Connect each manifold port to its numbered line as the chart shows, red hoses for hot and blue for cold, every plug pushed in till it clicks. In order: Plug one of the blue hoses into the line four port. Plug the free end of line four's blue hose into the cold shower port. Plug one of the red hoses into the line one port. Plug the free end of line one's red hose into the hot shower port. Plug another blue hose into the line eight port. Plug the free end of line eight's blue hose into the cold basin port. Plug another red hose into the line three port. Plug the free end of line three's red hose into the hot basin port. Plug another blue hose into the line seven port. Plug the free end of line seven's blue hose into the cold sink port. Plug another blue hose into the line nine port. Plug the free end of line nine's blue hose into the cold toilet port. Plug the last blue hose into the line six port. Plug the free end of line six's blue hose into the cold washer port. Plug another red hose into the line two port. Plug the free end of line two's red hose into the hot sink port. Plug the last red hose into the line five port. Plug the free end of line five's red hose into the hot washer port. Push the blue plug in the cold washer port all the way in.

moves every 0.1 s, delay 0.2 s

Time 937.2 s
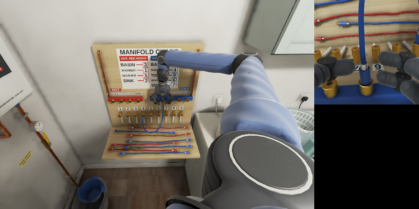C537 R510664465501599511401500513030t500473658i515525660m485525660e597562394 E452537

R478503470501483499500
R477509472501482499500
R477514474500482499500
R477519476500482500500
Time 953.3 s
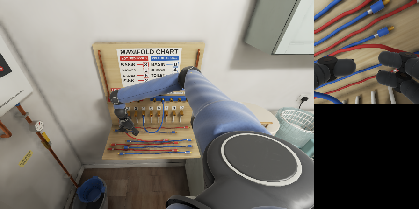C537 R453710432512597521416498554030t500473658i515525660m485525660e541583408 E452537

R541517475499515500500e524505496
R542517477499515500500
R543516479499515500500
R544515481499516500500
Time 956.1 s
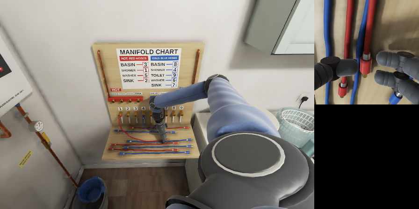C537 R515739441522597497483507598022t500478658i515522659m485522659e573590400 E452537

R500505498t500497503i500502502m500502502
R500501499
Rt500497502i500502501
Rt500497502
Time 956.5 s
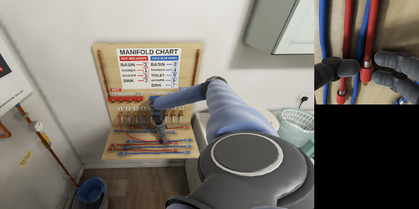C537 R515742441522597497483507598019t500479657i515520660m485520660e572593400 E452537

Rt500502502i500496500m500496500
Rt500504502m500495500
Rt500499501i500495500m500495500
Rt500498501i500495500m500495500
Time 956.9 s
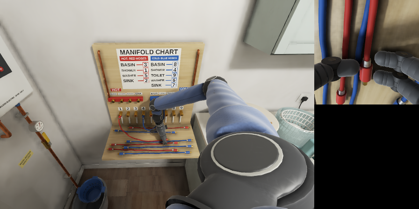C537 R515742441522597497483507598018t500479657i515519660m485520660e572593400 E452537

Ri500495500m500495500
Ri500495500m500501500
Ri500495501m500501500
Ri500495500
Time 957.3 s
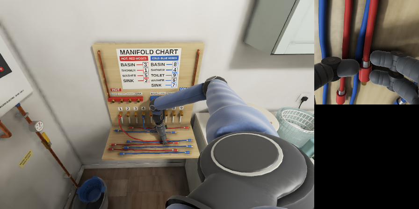C537 R515742442522597497483507598013t500478657i515513660m485515660e572593400 E452537

Rt500501501i500499499m500498499
Rt500507498i500496497m500493497
Rt500512496i500492495m500489495
Rt500514494i500490494m500487494
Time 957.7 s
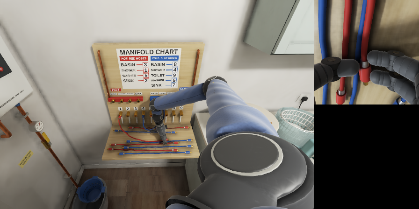C537 R515742442522597497483507598012t500479657i515510660m485516660e572593400 E452537

Rt500514494
Ri500490495m500487494
hold
Rt500514493
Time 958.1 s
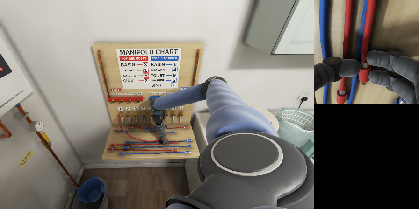C537 R515742441522597497483507598009t500480657i515509659m485514660e572593400 E452537

Rt500515493i500490494
hold
hold
hold
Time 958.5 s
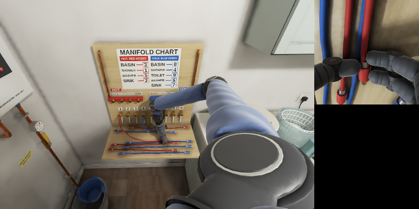C537 R515742441522597497483507598009t500480658i515509659m485514660e572593400 E452537

hold
hold
hold
hold
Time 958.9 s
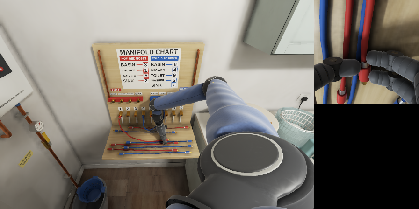C537 R515742441522597497483507598009t500480658i515509659m485514660e572593401 E452537

hold
hold
R500498499
R500493500
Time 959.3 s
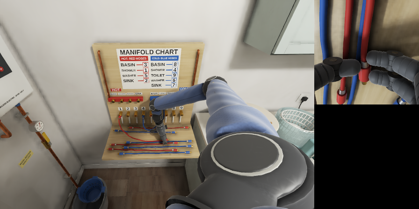C537 R515742441522597497483507598009t500480658i515509659m485514660e572593401 E452537

R500486500
R499480497t500514493i500490495
R493485484t500511495i500492496m500489495
R487493470t500512494i500491495m500487494
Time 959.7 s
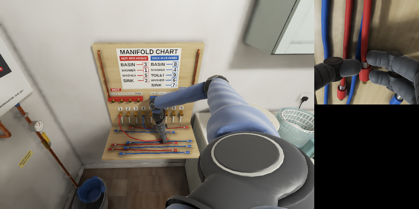C537 R515738441522597497483507598008t500481658i515509659m485515661e573591400 E452537

R482498460t500514493i500489494m500486493e497503500
R479499454t500515491i500488493m500485492e494503501
R478497452500499500500e493505501
R477494454499497500500t500516491i500488493m500484492e491506501
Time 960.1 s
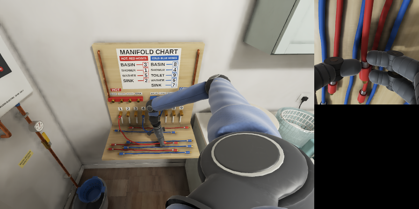C537 R509736428522598498483506598008t500481659i515509660m485515662e574590400 E452537

R472485466499492500500e486503503
R467475477500486500500e482499505
R466468486501483499500e480493507
R467464491500483499500
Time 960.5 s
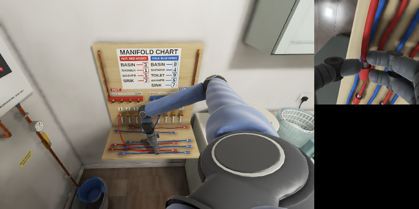C537 R497732411522598500473506596008t500481659i515509660m485514662e571591401 E452537

R467461493500482500500
R468460495501482500500
R469460497501483500500
R468459500500482500500e482485506
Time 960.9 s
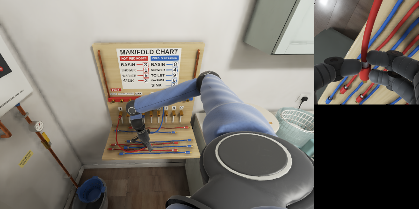C537 R482716408520598508448504585008t500481659i515509660m485514662e564587404 E452537

R469458503500482500500e479474508
R469457507501483500500e479469508
R469457510501483500500e480471506
R470459512500483500500e482471505
